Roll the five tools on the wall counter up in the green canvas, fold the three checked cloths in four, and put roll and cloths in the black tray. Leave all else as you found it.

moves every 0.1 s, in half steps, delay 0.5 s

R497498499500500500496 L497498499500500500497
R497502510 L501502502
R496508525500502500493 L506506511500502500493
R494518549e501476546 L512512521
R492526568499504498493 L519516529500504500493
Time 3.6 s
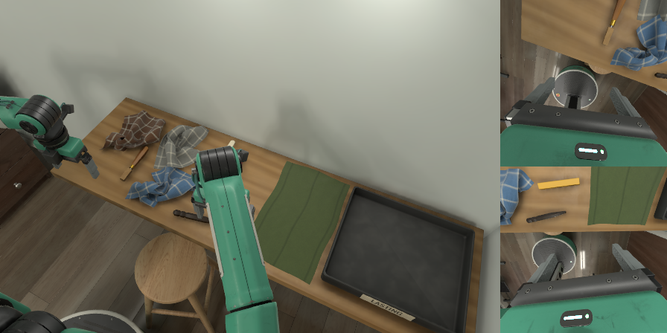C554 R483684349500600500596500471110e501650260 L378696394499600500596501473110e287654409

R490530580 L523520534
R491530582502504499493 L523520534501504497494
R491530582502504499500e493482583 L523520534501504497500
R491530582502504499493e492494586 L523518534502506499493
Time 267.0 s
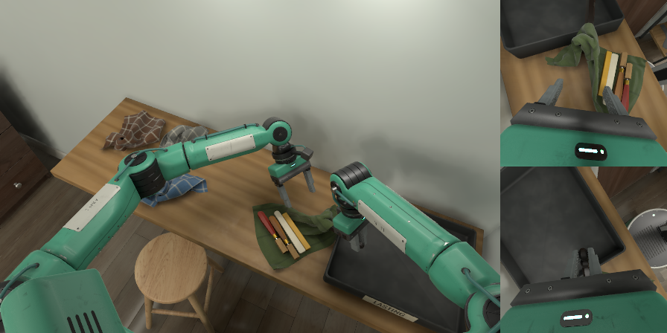C554 R569708344526592471425500434018e587628277 L537718385535579449417500444080e429680380

L512504487510472505500
L515506488511470507495
L515506488511470507500
L516506490510470505495e499482503
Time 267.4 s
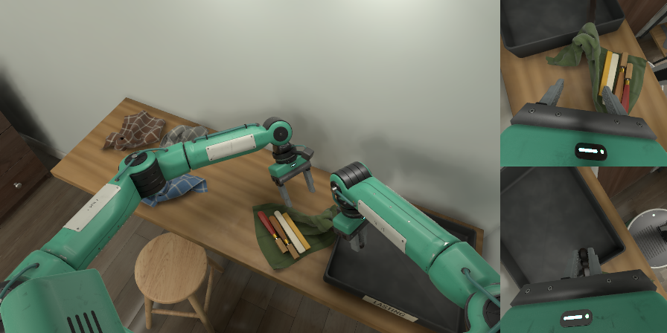C554 R569708344526592471425500434018e587628277 L538718384536580452420501440076e429680380

L516506490512470504500
L514508493513470506495
L516510490511472507500
L516510492508478504495
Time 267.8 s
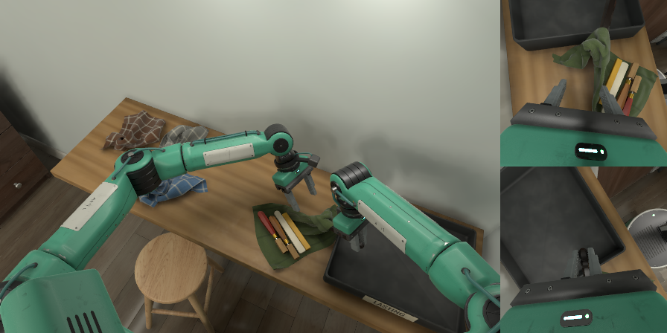C554 R569708344526592470425500434018e587628277 L541719382541584464432502427067e427679381

L516512492504488501500
L514514493503494501495
L516516490
L517520488500500500495
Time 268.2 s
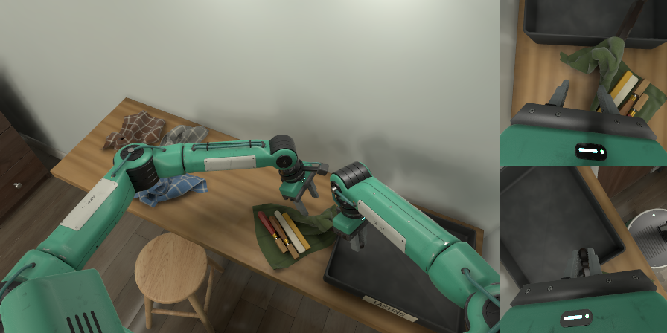C554 R569708344526592470425500434018e587628277 L544721381543588481449506414057e427675382

L515522488
L514520491500500500496
L513518493
L509514495
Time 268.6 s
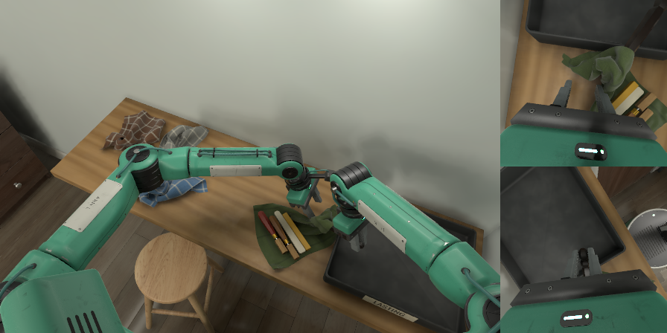C554 R569708344526592470425500434018e587628277 L548724379543590488457508410047e431674380

L504510494
hold
hold
hold
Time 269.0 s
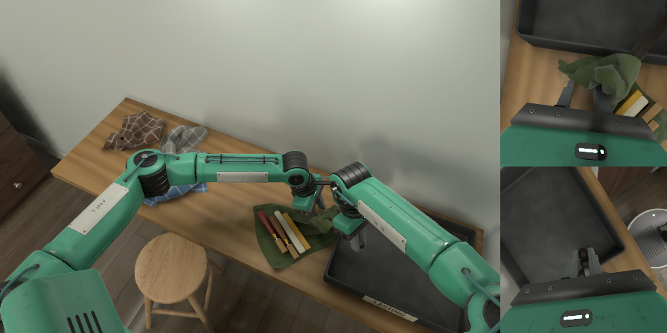C554 R569708344526592470425500434018e587628277 L552729377542590487457508410038e435677378

hold
L497498499499500498492
hold
L497498499500500500497
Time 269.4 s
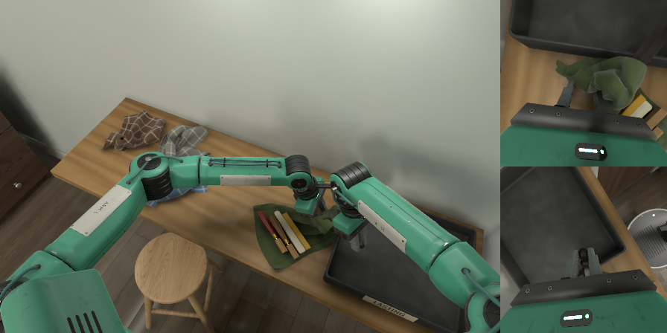C554 R569708344526592470425500434018e587628277 L553731376542590488457508410038e437678377

hold
hold
L497498499500500500492
hold
hold
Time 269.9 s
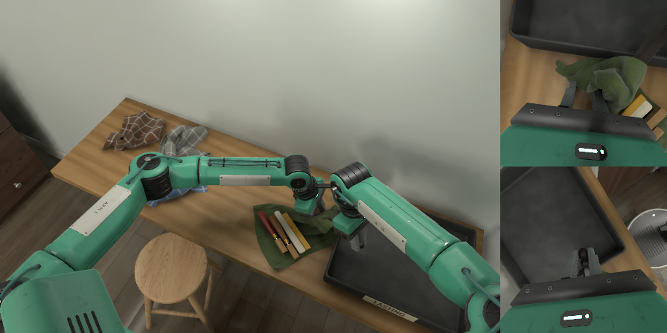C554 R569708344526592471425500434018e587628277 L553731377543589487457508410027e436679377

hold
L496498499500500500492
hold
L496498499500500500497
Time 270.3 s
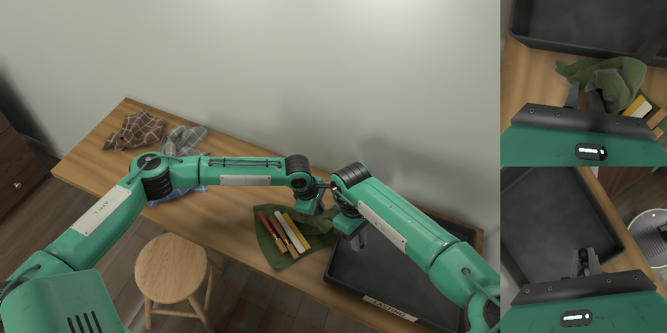C554 R569708344526592471425500434018e587628277 L554731376543590487457508410019e437678377

hold
L497498499500500500497
hold
hold
hold
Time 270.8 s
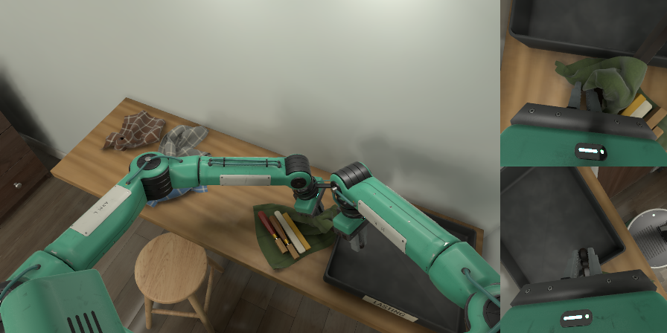C554 R569708344526592471425500434018e587628277 L553731377542590487457508410006e437678377

L494496500499500498497
L488494502
L485492505
L483490506
L479490505e490492508
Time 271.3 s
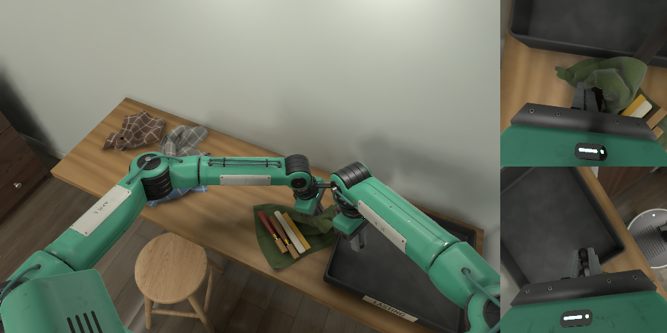C554 R569708344526592471425500434018e587628277 L553731377542590487457508410002e437678377

L479492505
L479492505
L479492505
L479490505
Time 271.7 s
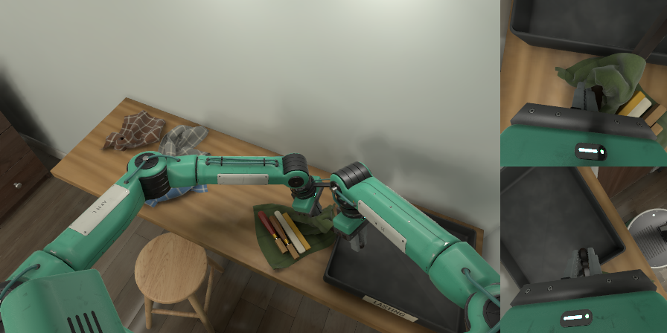C554 R569708344526592470425500434018e587628277 L552731377543589487457508410002e435679378

L481490507
L483492506
L484492503
L486494503
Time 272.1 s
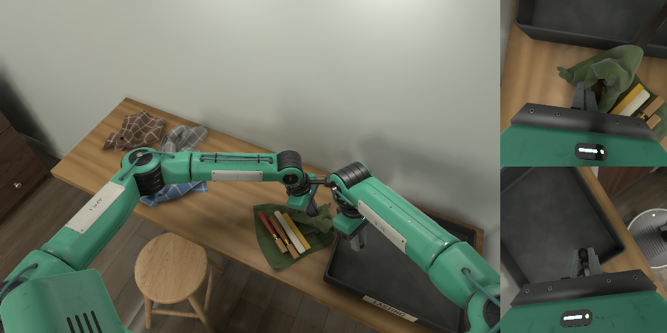C554 R569708344526592471425500434018e587628277 L547729379543589487457508410002e430677380

L490494501
L494496500
hold
hold
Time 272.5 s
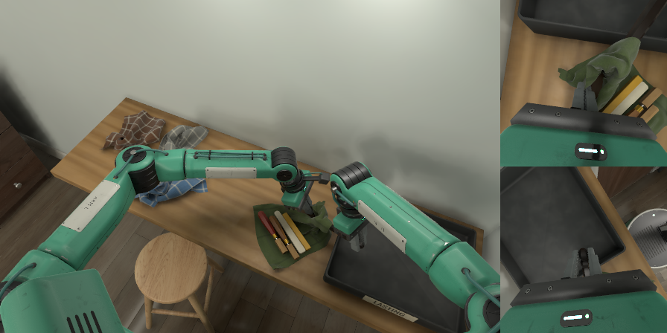C554 R569708344526592471425500434018e587628277 L544728380543589487457508410002e427677382

hold
L494498500
L492498501
L488498502
